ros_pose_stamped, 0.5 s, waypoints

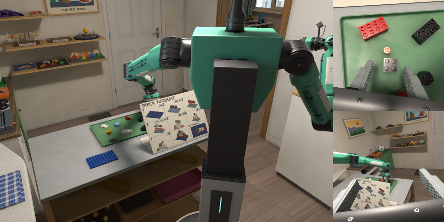R 429 -290 1396, 34 94 -7, 94 -34 -2, 110. L 552 465 872, -42 -21 -88, -43 90 -1, 56. Base. Camera -1009 79 1700, 87 16 -46, 18 -98 -1
right_pose: {position: {x: 0.4286, y: -0.2897, z: 1.3956}, orientation: {x: -0.604, y: -0.413, z: -0.554, w: 0.397}}
right_gripper: {position: 0.1100}
left_pose: {position: {x: 0.5518, y: 0.4650, z: 0.8716}, orientation: {x: 0.213, y: -0.947, z: 0.058, w: 0.235}}
left_gripper: {position: 0.0556}
base: {forward: 0.0000, left: 0.0000, turn_left: 0.000}

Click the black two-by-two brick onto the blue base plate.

right_pose: {position: {x: 0.4281, y: -0.2902, z: 1.3957}, orientation: {x: -0.604, y: -0.413, z: -0.554, w: 0.397}}
left_pose: {position: {x: 0.5459, y: 0.4699, z: 0.8587}, orientation: {x: 0.262, y: -0.934, z: 0.069, w: 0.233}}
base: {forward: -0.0004, left: -0.0005, turn_left: 0.000}
